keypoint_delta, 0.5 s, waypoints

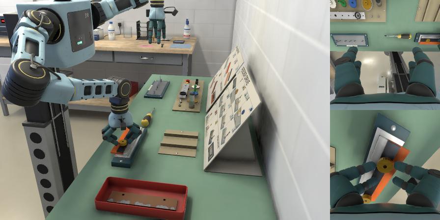R -155 534 874, 0 100 0, -96 0 -27, 31, tips 19 -24 109, 19 23 109, -19 23 109, -19 -23 109. L -34 222 1274, 0 100 0, -18 0 -98, 112, tips 19 66 131, 19 -66 131, -19 -66 131, -19 66 131. Base. Camera 577, 0 41 91, 100 0 0

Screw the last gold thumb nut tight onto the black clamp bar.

R486500480449499543550499460t500500500i500500500m500500500r500500500 L500500499 B500500500
